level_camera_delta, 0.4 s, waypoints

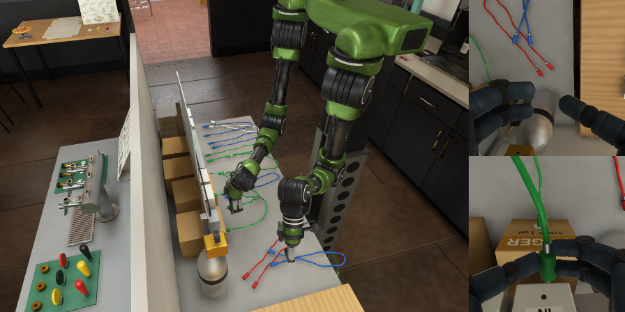R -29 1029 824, -10 99 -10, 37 -5 -93, 8, tips 0 -12 126, 12 11 129, -12 13 130. L 149 879 545, -5 98 17, 6 17 -98, 22, tips 0 20 130, 12 -19 131, -12 -20 130. Base. Camera 1229, -1 66 75, 100 2 0

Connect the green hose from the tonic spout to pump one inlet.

R476511494507506496492t500514490i500487493m500486492 L500500500500500500501t500500500i500500500m500500500 B500500500
